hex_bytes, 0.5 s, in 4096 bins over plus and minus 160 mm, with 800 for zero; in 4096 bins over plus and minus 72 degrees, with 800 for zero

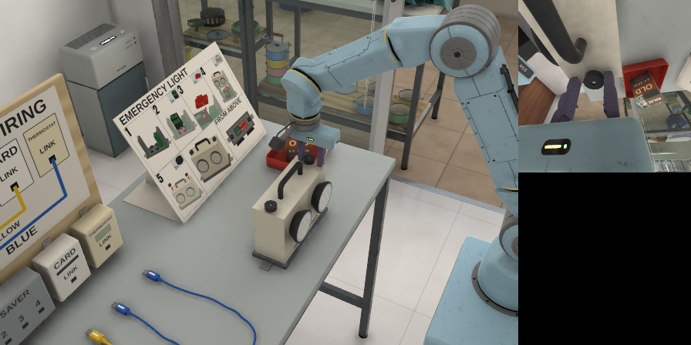R 68 765 977, -1 100 0, -86 -1 51, 36. Camera 928, -3 64 77, 100 4 0

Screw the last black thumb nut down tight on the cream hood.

7FF7EC7F27FE800958981
